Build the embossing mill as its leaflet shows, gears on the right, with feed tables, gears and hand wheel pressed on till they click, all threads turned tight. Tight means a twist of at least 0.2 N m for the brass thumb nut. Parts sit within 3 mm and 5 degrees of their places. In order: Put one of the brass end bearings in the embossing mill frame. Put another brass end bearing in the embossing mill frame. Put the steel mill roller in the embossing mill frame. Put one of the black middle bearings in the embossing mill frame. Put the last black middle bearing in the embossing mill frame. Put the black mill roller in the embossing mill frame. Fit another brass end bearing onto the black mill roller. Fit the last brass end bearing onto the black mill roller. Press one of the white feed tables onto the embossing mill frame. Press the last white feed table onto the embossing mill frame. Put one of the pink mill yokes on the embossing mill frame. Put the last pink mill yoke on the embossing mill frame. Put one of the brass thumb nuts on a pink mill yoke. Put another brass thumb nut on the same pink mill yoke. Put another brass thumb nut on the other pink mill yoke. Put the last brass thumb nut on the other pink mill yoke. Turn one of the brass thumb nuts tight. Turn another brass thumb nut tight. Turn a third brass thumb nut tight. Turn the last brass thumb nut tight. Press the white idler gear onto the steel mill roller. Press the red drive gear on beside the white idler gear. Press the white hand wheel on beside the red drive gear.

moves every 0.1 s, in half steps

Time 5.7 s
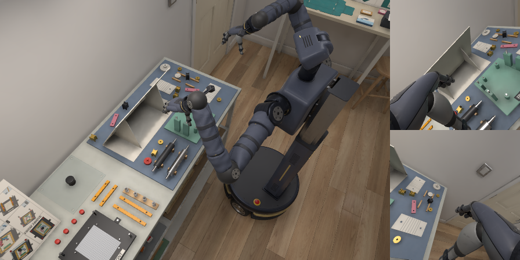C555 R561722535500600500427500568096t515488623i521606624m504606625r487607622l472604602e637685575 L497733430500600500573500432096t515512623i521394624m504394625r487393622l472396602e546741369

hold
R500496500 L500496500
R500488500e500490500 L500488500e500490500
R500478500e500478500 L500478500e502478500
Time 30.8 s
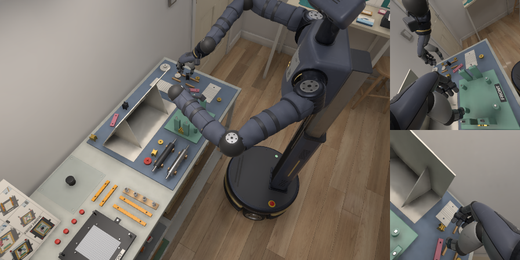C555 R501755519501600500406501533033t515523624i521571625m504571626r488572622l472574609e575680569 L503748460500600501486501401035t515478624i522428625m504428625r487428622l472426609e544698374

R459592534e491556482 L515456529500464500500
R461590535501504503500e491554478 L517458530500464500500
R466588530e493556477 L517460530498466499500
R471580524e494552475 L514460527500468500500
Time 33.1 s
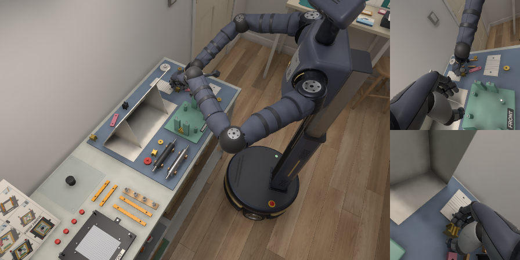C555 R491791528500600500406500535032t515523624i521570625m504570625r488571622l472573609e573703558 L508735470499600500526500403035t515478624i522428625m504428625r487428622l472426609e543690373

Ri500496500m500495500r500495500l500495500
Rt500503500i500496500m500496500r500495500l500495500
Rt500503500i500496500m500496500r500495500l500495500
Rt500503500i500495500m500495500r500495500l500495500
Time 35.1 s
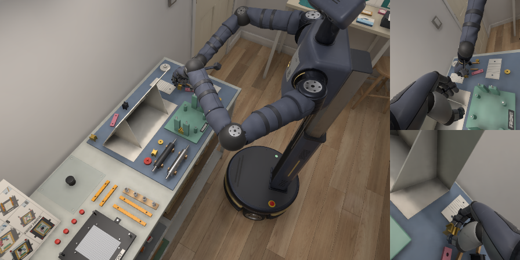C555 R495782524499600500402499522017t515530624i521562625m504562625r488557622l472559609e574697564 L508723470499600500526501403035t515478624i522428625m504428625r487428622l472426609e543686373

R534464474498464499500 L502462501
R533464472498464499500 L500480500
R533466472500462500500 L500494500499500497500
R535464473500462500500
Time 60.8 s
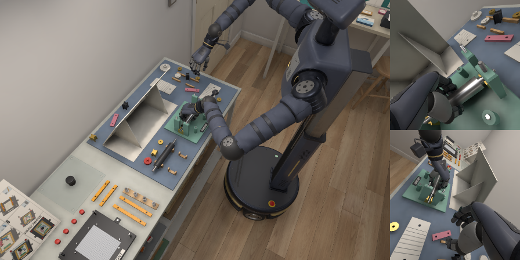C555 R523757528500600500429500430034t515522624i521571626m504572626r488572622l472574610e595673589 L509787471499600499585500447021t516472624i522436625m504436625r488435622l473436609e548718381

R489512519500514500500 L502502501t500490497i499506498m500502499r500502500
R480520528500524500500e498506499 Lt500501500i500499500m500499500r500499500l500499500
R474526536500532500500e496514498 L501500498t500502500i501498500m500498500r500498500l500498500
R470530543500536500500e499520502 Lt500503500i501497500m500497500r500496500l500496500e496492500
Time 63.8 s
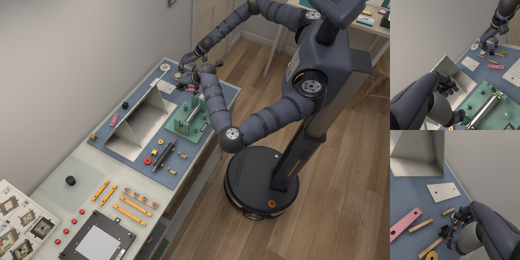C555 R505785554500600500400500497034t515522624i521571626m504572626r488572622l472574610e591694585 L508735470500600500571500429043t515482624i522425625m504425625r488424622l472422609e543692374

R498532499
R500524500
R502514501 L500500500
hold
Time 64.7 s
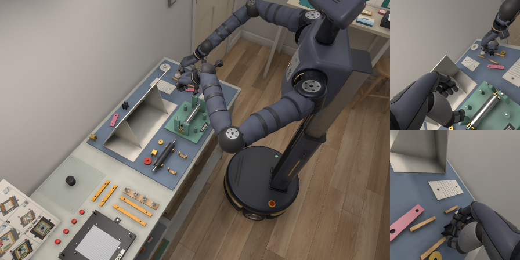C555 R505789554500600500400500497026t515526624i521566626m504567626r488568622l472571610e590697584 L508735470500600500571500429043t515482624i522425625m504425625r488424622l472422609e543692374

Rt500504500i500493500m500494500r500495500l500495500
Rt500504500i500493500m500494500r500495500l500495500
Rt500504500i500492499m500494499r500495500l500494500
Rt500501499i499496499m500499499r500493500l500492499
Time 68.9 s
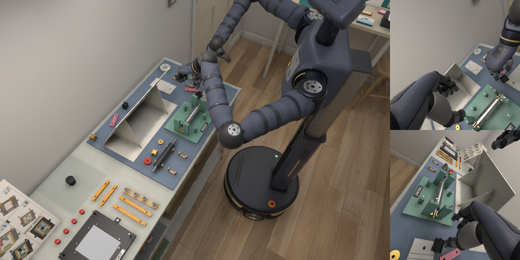C555 R523762510499600499427498432037t515510627i520586629m506538595r490535597l479540597e585674581 L508720470500600500571500429043t515482624i522425625m504425625r488424622l472422609e542686375

Rt501470495i495525495m501505471r500502462l503492461
Ri496513496r500505482l499501473
Rr500502495l499503489
Rr500500498l500501496
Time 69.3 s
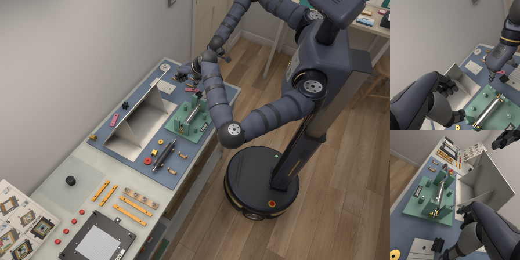C555 R523762510499600499427498432070t516489623i516605624m507543575r490539569l479538562e585674581 L508720470500600500571500429043t515482624i522425625m504425625r488424622l472422609e542686375

hold
Rl500500499
Rr500501499
Rl500501499
R500500500500502500500t499513501i499493501r500501499l500501498
R499502502499508497500t500518501i500488501
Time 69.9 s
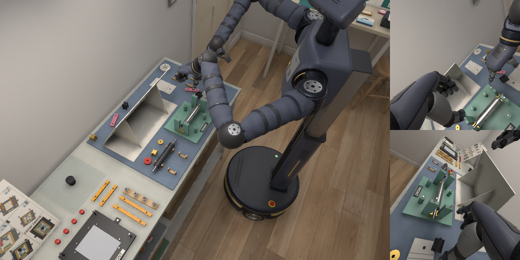C555 R523762510499600499427498432067t515491623i515603625m507543575r490540567l479539560e585674581 L508720470500600500571500429043t515482624i522425625m504425625r488424622l472422609e542686375

R498506504496516494500t500516501i500488501
R497508505493524492500t500514500i500492499
R497510505490530489500t500514500i500491499
R498512508490532489500t500513500i500489500
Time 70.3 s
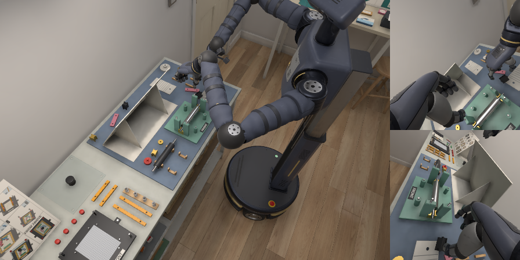C555 R523764510505600494417500445039t515512624i515588625m507543575r490540566l479539559e586678582 L508720470500600500571500429043t515482624i522425625m504425625r488424622l472422609e542686375

R497510510490534489500t500510500i500488500
R498510508488534488500t500502500i500488500
R498512508488534488500t500501500i500495500
R498512508489534490500t500501500i500495500
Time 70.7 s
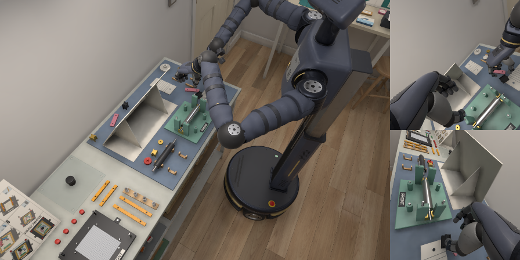C555 R523766512511598483406505467024t515520624i515574625m507543575r490540566l479539559e588683583 L508720470500600500571500429043t515482624i522425625m504425625r488424622l472422609e542686375

R498512508489534490500t500503500e508520506
R499512506487534489500i500495499m500500499r500500499e508518506
R498512508486534491500t500501500i500499500e510520507
R498512508486534491500t500502500i500497500
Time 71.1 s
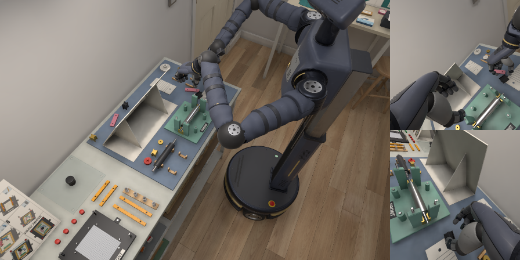C555 R523769513512595471401510491020t515522624i515570625m507543574r490540566l479539559e589688585 L508720470500600500571500429043t515482624i522425625m504425625r488424622l472422609e542686375

R498512508486532491500t499500500i500501500
R500512509488532492500
R501512507487534494500t500499500
R501512507486534493500
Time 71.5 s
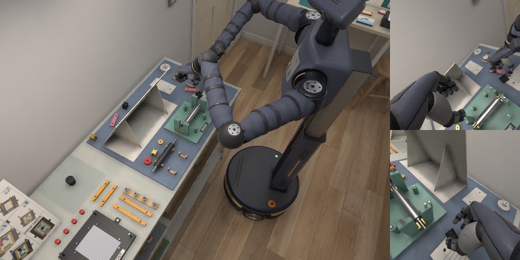C555 R522771514509591460402516514020t515522624i515571625m507543574r490540566l479539559e592693586 L508720470500600500571500429043t515482624i522425625m504425625r488424622l472422609e542686375

R500514509485534495500
R500514509485534495500
R501512507484534497500
R501512507485534499500e518528504
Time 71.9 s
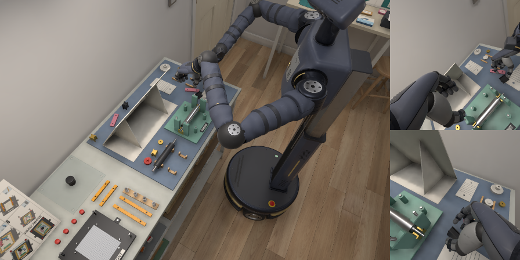C555 R522774516501585448410523536020t515522624i515571625m507543574r490540566l479539559e596700587 L508720470500600500571500429043t515482624i522425625m504425625r488424622l472422609e542686375

R501514507485534499500e516526503
R501516507483534499500
R502520505483532499500
R504526506485530499500
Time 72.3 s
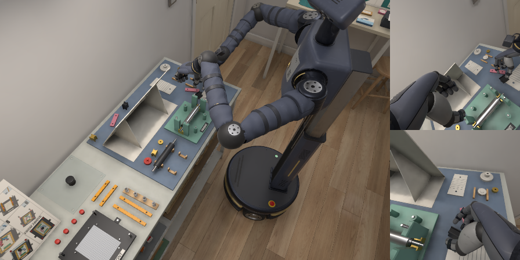C555 R522777517487579439421529554020t515522624i515571625m507543574r490540566l479539559e600706588 L508720470500600500571500429043t515482624i522425625m504425625r488424622l472422609e542686375

R502532505487526498500
R500534504492518498500
R500528500496510500500
R500514500
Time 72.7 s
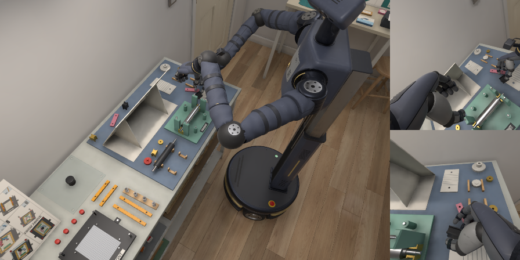C555 R521784518479575437430534563020t515522624i515571625m507543574r490540566l479539559e602713587 L508720470500600500571500429043t515482624i522425625m504425625r488424622l472422609e542686375

hold
hold
hold
R502514501
R502528501e497510492
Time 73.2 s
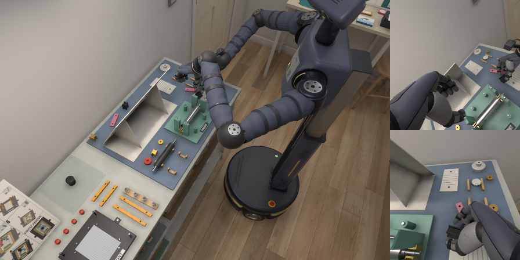C555 R522785518479575437430533563020t515522624i515571625m507543574r490540566l479539559e602714586 L508720470500600500571500429043t515482624i522425625m504425625r488424622l472422609e542686375

R501534498e496512489
R501530498e498514490
R502520501
R502506501500502500500
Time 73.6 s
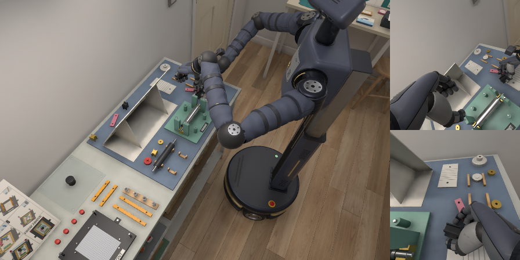C555 R522791517479575437430534563020t515522624i515571625m507543574r490540566l479539559e602716585 L508720470500600500571500429043t515482624i522425625m504425625r488424622l472422609e542686375

hold
hold
Rt500504500i500497500
Rt500505500i500496500
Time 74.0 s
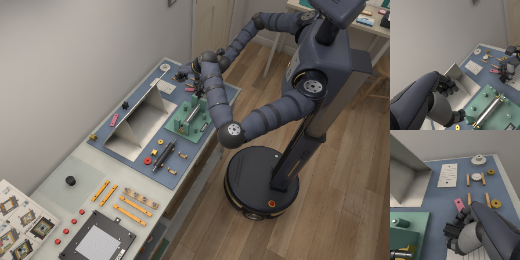C555 R522791517479575437430534563018t515524624i515570625m507543574r490540566l479539559e602716585 L508720470500600500571500429043t515482624i522425625m504425625r488424622l472422609e542686375

hold
Rt500504500i500496500
Rt500504500
Ri500496500
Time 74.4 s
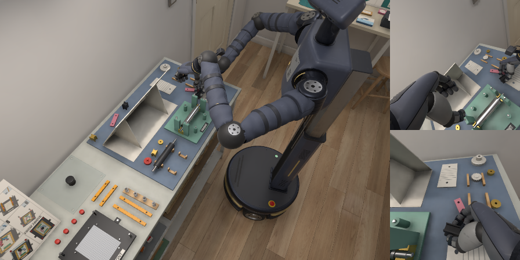C555 R522791517479575437430534563011t515528624i515566625m507543574r490540566l479539559e602716585 L508720470500600500571500429043t515482624i522425625m504425625r488424622l472422609e542686375

Rt500504500i500496500
Rt500504500i500496500
Rt499500500i499500500
Rt500506498i500494498m500500499
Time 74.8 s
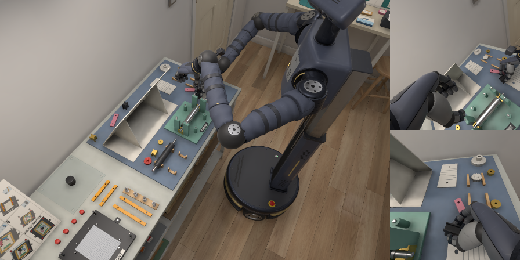C555 R522791517479575437430534563009t515530625i515564625m507543574r490540566l479539559e602716585 L508720470500600500571500429043t515482624i522425625m504425625r488424622l472422609e542686375

Rt501512496i502488496m500500497r500500497l500500498
Rt502517495i503484495l501500497
Rt502515495m500500497r500500497
Rt501516495m500500497r500500497l501501497
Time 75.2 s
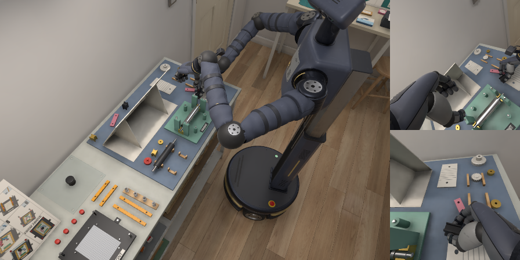C555 R522791518479575437430534563006t515532624i516562625m507543570r490540562l479539556e602716585 L508720470500600500571500429043t515482624i522425625m504425625r488424622l472422609e542686375

Rt502516495m500500497r500500497
Ri502484495m500500497r500500497l500500498
Rm500500497r500500497l500500498
R500498500
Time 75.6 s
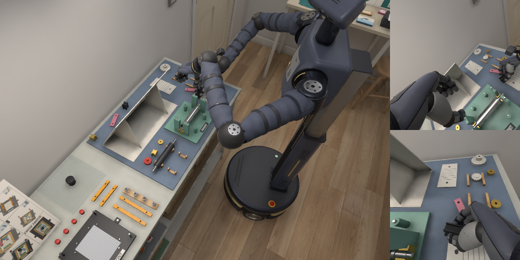C555 R522791517479575437430534563006t515532624i516562625m507544566r491540559l479539553e602716585 L508720470500600500571500429043t515482624i522425625m504425625r488424622l472422609e542686375

R500488500m500500497r500501498l500501498
R500478500502498501500
R498480499504494500500
R497488501504492500500m500501498r499501499l500501499
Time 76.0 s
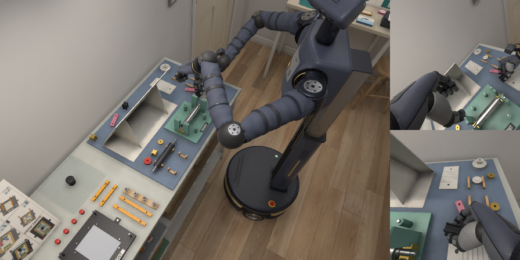C555 R522788517480576438429532562006t515532624i516562625m507544564r491541557l479540552e602715585 L508720470500600500571500429043t515482624i522425625m504425625r488424622l472422609e542686375

R496494500504490500500
R498496499506490501500
R496494498509486500500r500502499l500501499
R496494498513482502500
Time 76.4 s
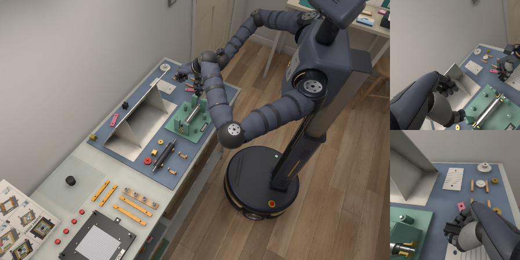C555 R521787517486579440423529557006t515532624i516562625m507545563r490542556l478542551e600712585 L508720470500600500571500429043t515482624i522425625m504425625r488424622l472422609e542686375

R495494497515476501500e478476496
R493494497520470501500
R491492496520468501500
R493494497520468501500
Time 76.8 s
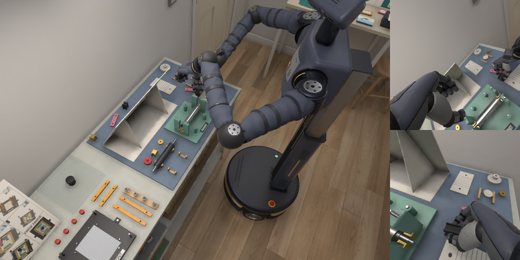C555 R520786517497586450412521543006t515532624i516562625m507545563r490543556l478542551e595707584 L508720470500600500571500429043t515482624i522425625m504425625r488424622l472422609e542686375

R493496497519466502500e471464491
R493496497521466503500e470466488
R493494497521468501500
R494496495520468501500
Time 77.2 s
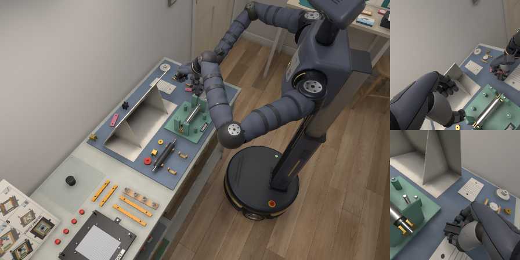C555 R519785517506593464404515522006t515532624i516562625m507545563r490543556l478542551e589700582 L508720470500600500571500429043t515482624i522425625m504425625r488424622l472422609e542686375

R494496495520468501500
R495498496521468501500
R495498497521468503500
R494496495520468505500e479474483
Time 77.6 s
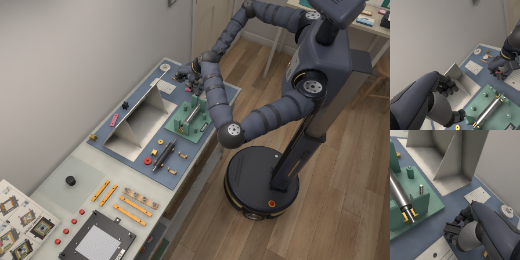C555 R518785517511597481401512501006t515532624i516562625m507545563r490543556l478542551e584695578 L508720470500600500571500429043t515482624i522425625m504425625r488424622l472422609e542686375

R495496496520468505500e476472480
R495498496520466505500
R495498496517466506500
R495498496516468508500t503516495
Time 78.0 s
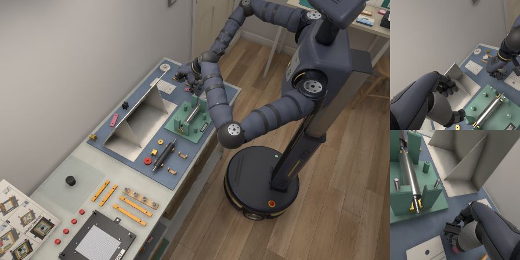C555 R516785516510599497403509478006t515532624i516562625m507545563r490543556l478542551e580690575 L508720470500600500571500429043t515482624i522425625m504425625r488424622l472422609e542686375

R495498496516468508500
R497498496517466510500
R497496496516466512500
R500498496515468511500
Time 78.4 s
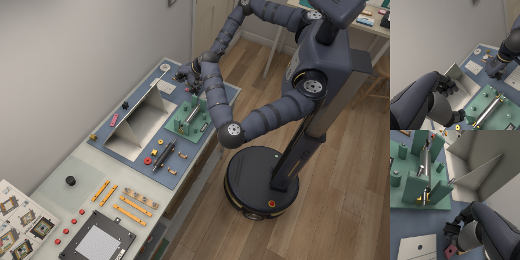C555 R515784516501599511411505455007t516532624i516562625m507545563r490543556l478542551e578687573 L508720470500600500571500429043t515482624i522425625m504425625r488424622l472422609e542686375

R497498496514468513500e493488492
R497498496513466515500
R498498499511466514500
R500500500511468514500
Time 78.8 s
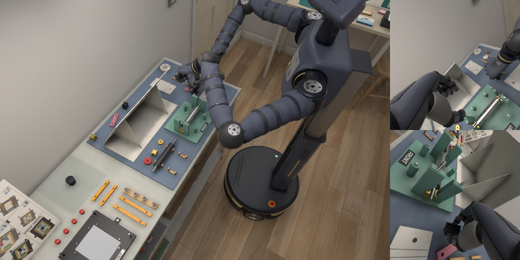C555 R515784516489598518422502437007t516532624i516562625m507545563r490543556l478542551e577686572 L508720470500600500571500429043t515482624i522425625m504425625r488424622l472422609e542686375

R498500499510468516500
R499500497507468517500
R498500499507468519500
R500498500507466519500
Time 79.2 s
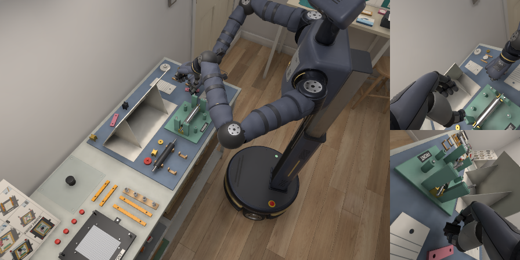C555 R513784516470593519442498419007t516532624i516562625m507545563r490543556l478542551e579688574 L508720470500600500571500429043t515482624i522425625m504425625r488424622l472422609e542686375

R500500500507466519500
R500500500504468520500
R499500502501468521500
R498500504501468521500
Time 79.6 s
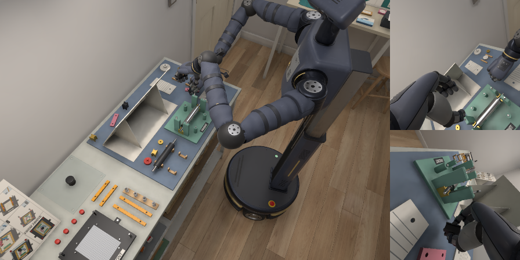C555 R512783515453587512464493407007t516532624i516562625m507545563r490543556l478542551e584692579 L508720470500600500571500429043t515482624i522425625m504425625r488424622l472422609e542686375

R496500503503468521500
R496500503504468520500
R499502502502468519500
R497502501501468521500
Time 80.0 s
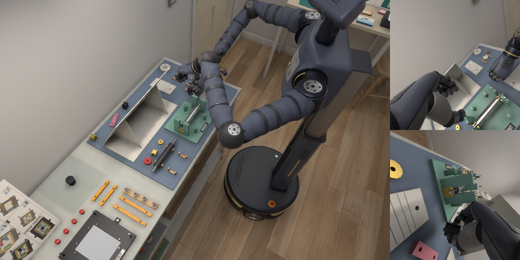C555 R511783515439579501488492401007t516532624i516562625m507545563r490543556l478542551e588697582 L508720470500600500571500429043t515482624i522425625m504425625r488424622l472422609e542686375

R496504503501466521500
R496506503501466521500
R498508504501468521500
R496508503502468519500
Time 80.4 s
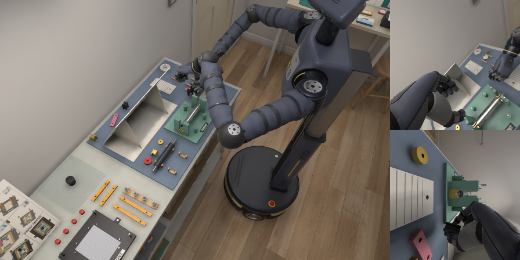C555 R510784515429569485514493401007t516532624i516562625m507545563r490543556l478542551e592705583 L508720470500600500571500429043t515482624i522425625m504425625r488424622l472422609e542686375

R495510502502470519500
R496516500502472519500
R499522502500480513500
R499522502501488507500
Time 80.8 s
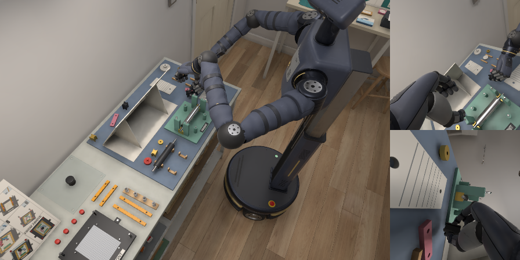C555 R510788515425561473532497405007t516532624i516562625m507545563r490543556l478542551e593711581 L508720470500600500571500429043t515482624i522425625m504425625r488424622l472422609e542686375

R500514500501494503500
hold
R500500500
R500500500
hold
R500506500502500501500
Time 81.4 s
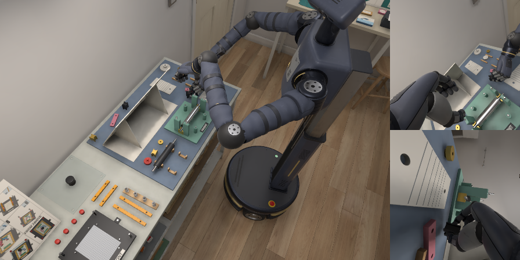C555 R509789515425561472533498406007t516532624i516562625m507545563r490543556l478542551e592712579 L508720470500600500571500429043t515482624i522425625m504425625r488424622l472422609e542686375

R500512500
R500512500501500503500
R498510499501500503500
R500506500502500501500
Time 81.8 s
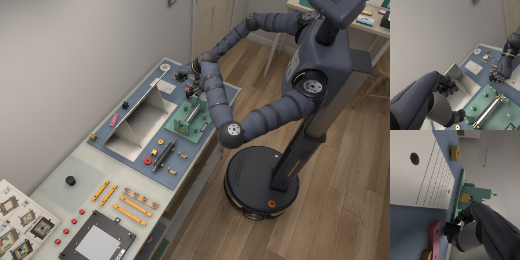C555 R509791515425560473533499406007t516532624i516562625m507545563r490543556l478542551e593714578 L508720470500600500571500429043t515482624i522425625m504425625r488424622l472422609e542686375

hold
hold
R500500500
Rt501512497i502488496 Lt500496500i499504500m500503500r500504500l500504500
Rt500504499i500496499 L500508504500502500500t500495500i499502500m500501500
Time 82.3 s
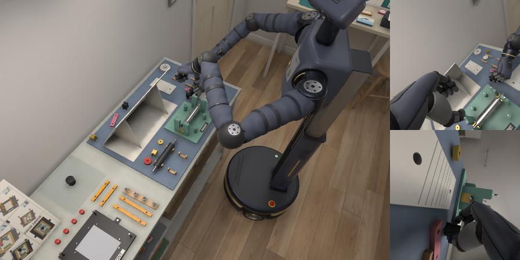C555 R509792515425560473534500406007t516531624i516562625m507545563r490543556l478542551e592714578 L508720470500600500571500429039t515480624i521427625m504426625r488426622l472424609e542686375

Rt500499500i500501500 L501514512500504500500t501484498i499507499m500503500
Rt500498500i500502500 L501518516500504500500t500497500i500502500m500500501
Rt500497500i500503500 L500522518500506500500t501487497i500508499m500505500l500501500
Rt500496500i500504500 L500544533500510500500t499506501i500498501m500502500
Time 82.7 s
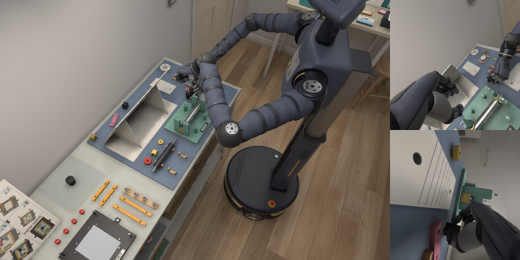C555 R509792515425560473534500406011t516529624i516565625m507545563r490543556l478542551e592714578 L508723473500600500568500427027t516471623i521431625m504428625r488428622l472426609e541688377

Rt500494500i500506500m500499505r500498504l500498504 L499566553500516500500m500501500
Rm500498507r500499504l500499503 L499580566500520500500
R500498500i499503500m499499509r500498507l501498505 L499584568500522500500
R500482500t499498500m499500506l500499502 L500586569502522501500
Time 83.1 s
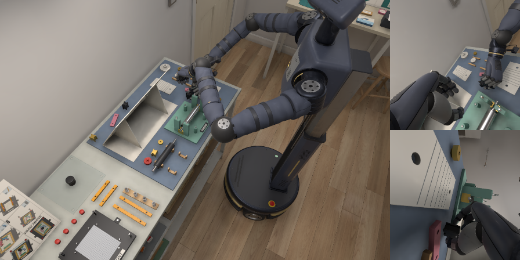C555 R509792515425560473534500406018t516524624i516570625m507543570r490541560l478540554e592714578 L507739485500600499558499418033t515477624i521429626m504429625r488428622l472426609e538696387

R503464499501502498500m500501504r500500504l500500502 L500586569502522501500e491536556
R515454501502510492500r500500502l500500502 L501584567502522501500
R531456499501518485500r500500502 L499584566502522501500
R542466500501524480500m500500501 L500586569502522501500
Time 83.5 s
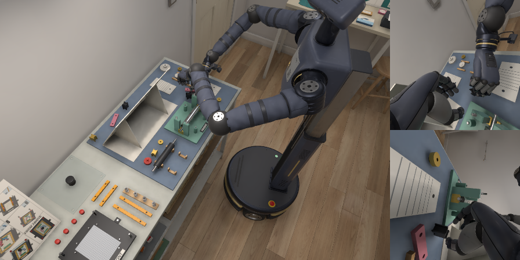C555 R514782515427566480525498403020t515522624i515571625m507544573r490540565l478540557e593705584 L507760502501600500541499409034t515477624i521428626m504429625r488428622l472426609e536704400

R546478497500528476500r500500501l500500502 L500586569502522501500
R546486497501528474500 L500584560500520500500
R547488498501528474500 L499580548499516502500
R547488498500530476500l501500501 L497564530501510503500
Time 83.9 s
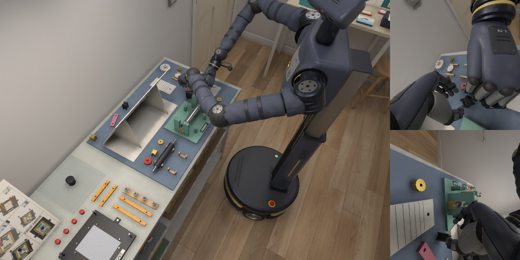C555 R524780516438578495503496400020t515522624i515571625m507543574r490540566l478540559e593694587 L507778514501600499529499404034t515477624i521428626m504429625r488428622l472426609e538713416

R547488500499530475500 L499546511
R547488500497528474500 L500522500
R547488498497528474500l500499500 L500506500
R547488500494530475500
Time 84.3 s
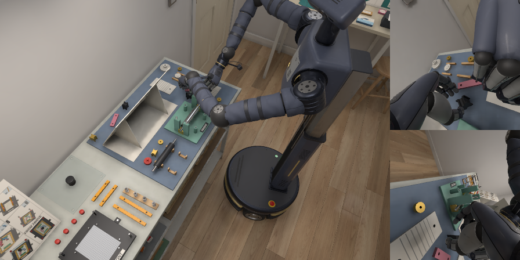C555 R535778516454588505480496402020t515522624i515571625m507543574r490540566l479539560e593684588 L507782514500600500528500404034t515477624i521428626m504429625r488428622l472426609e540716418

R547488500494530475500 L500500500
R546488502493528477500
R544488501492528476500
R546488502492528476500
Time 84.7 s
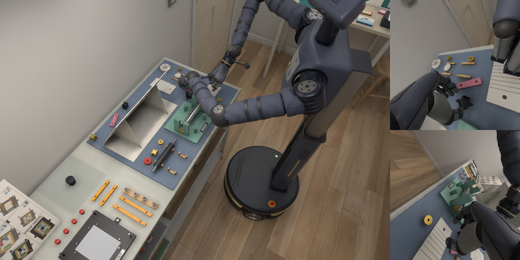C555 R545776517472596508459495409020t515522624i515571625m507543574r490540566l479539559e595679589 L507782515500600500528500404034t515477624i521428626m504429625r488428622l472426609e540716418

R546490502492528476500
R545490504489530477500
R545490504489530477500e534506523
R543490503490528480500e536516522
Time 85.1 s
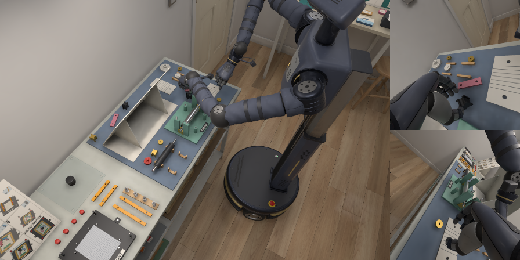C555 R555773517489599505439497421020t515522624i515571625m507543574r490540566l479539559e600678593 L507782514500600500528500404034t515477624i521428626m504429625r488428622l472426609e540716418

R541492502490524480500e536516522
R530492501492520485500e530512516
R520496501495514491500e520512509
R511498501498506495500e511506505
